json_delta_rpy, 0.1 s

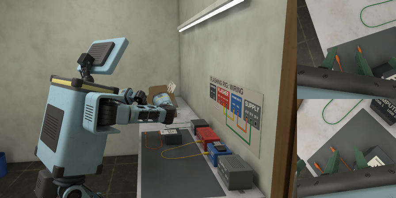R 654 -32 142, 47 18 -86, 33 -94 -2, 36. L 600 107 145, 48 16 -86, 32 -95 0, 47. Base. Camera -429 -1080 647, 64 73 -23, 74 -67 -6

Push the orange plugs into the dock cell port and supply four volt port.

{"base": {"forward": -0.5, "left": -0.5, "turn_left": 0.1}}
